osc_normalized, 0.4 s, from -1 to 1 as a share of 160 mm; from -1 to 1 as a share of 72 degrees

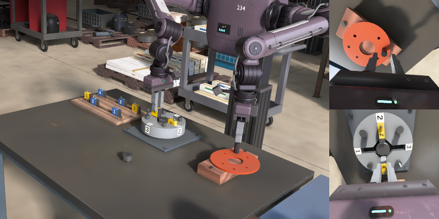R 538 -27 97, 0 0 -100, 100 -6 0, 13. L 533 315 101, 0 0 -100, -88 -47 0, 34. Base. Camera 1679 924 660, -73 -58 -36, -65 76 8

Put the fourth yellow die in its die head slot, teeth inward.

[0.003, 0.002, -0.092, 0.000, 0.000, 0.000, 1.00, 0.000, 0.000, 0.000, 0.000, 0.000, 0.000, 0.39, 0.000, 0.000, 0.000]
